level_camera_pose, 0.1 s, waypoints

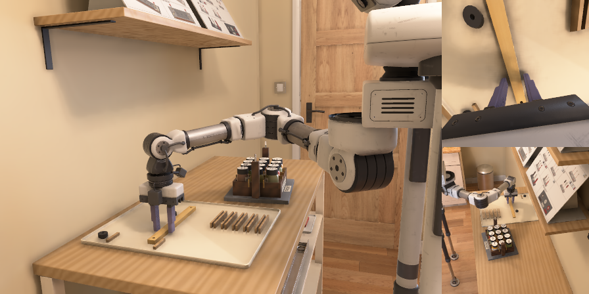R -168 401 949, 0 100 0, 94 -1 -34, 34. Base. Camera 422, -1 19 98, 100 4 0
R458600487500600500594499466034 B500500500

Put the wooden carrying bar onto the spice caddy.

R458600487501600500594499465000
